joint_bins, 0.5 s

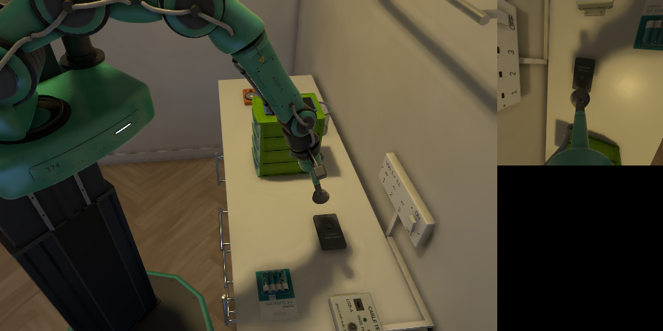R joints -54 57 28 64 -12 13 -82, 407 454 909, 22 22 -95, -51 -80 -31, 40. Torso joints 918. Camera 659 -143 1610, -46 56 -69, 77 63 -1

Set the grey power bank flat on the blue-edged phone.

140 183 100 77 130 180 137 255 128
